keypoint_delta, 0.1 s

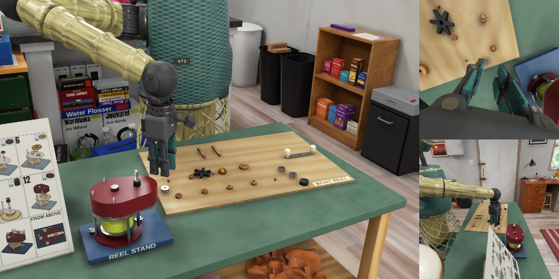R -113 533 980, 0 100 0, -31 0 -95, 29. Camera 631, 1 42 91, 100 -2 0

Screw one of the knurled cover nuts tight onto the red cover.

R505531512496500502505501500
